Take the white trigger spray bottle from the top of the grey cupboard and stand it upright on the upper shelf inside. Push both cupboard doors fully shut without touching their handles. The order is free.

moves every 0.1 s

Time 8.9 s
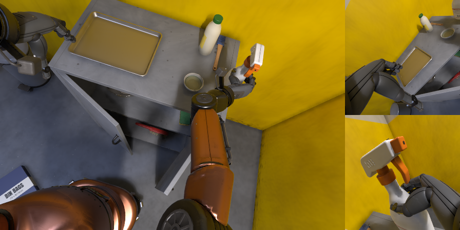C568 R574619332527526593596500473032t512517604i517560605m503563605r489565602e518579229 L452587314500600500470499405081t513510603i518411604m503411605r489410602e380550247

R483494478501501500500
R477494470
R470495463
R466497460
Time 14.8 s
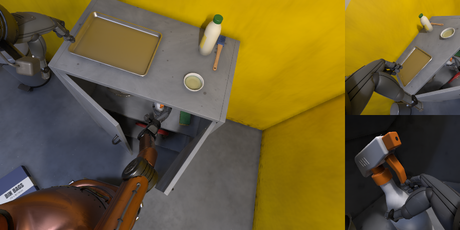C568 R518735353485528595599500516066t513500604i518578605m503578606r489579602e494666257 L451587313500600500470500405081t513510603i518411604m503411605r489410602e380550247

R500499494t500490499i500508500m501511500r500511500
R500497487499500499500i500509500
R502489477498500498500t500492499i500507499
R504480469497499497500i500503499m500503499
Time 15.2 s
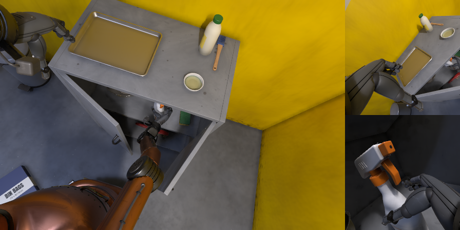C568 R518733348486529594599499515081t513490603i518587605m504589606r489589602e501660257 L451587313500600500470500405081t513510603i518411604m503411605r489410602e380550247

R506470466495499496500
R508463466493499495500
R509460467492499494500
R508458469492499494500
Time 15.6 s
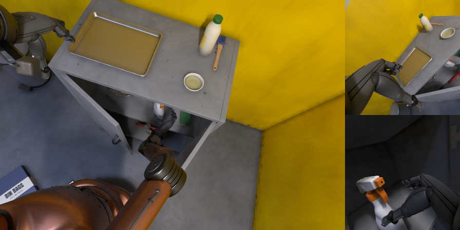C568 R521718333487539591598494517081t513490603i518588605m504590605r489590602e514637255 L451587313500600500470500405081t513510603i518411604m503411605r489410602e380550247

R508458470492499494500
R508457471492498494500 L499500499
R508457471492498493500 L498505498500500501500
R507457471493498493500 L496512497500499502500
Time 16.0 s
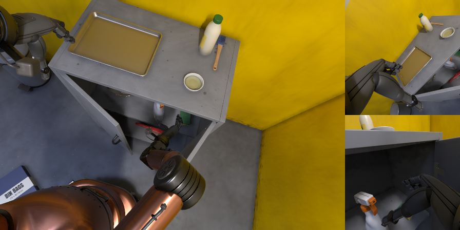C568 R524700319490551585597487520081t513490603i518588605m504590605r489590602e519613250 L451588313499600500470499405081t513510603i518411604m503411605r489410602e380550247

R506457471493497494500 L493523495500498503500
R505458470494496493500 L489533492499497504500
R503459469496494493500 L487540490499497506500
R502460468497492493500 L486545490499497506500
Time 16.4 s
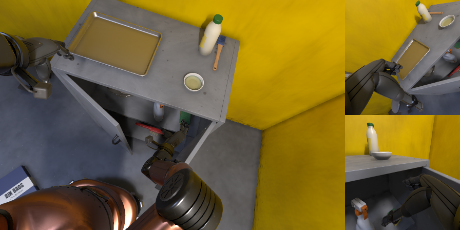C568 R526682306490560580594479527081t513490603i518588605m504590605r489590602e519591240 L447601310493600499474497404081t513510603i518411604m503411605r489410602e378550246

R505463466500489493500 L487547490499497506500
R510466464501488492500 L487547490499497506500
R518470464501489492500 L487547490499497506500
R524473465501490492500 L487547491500497506500
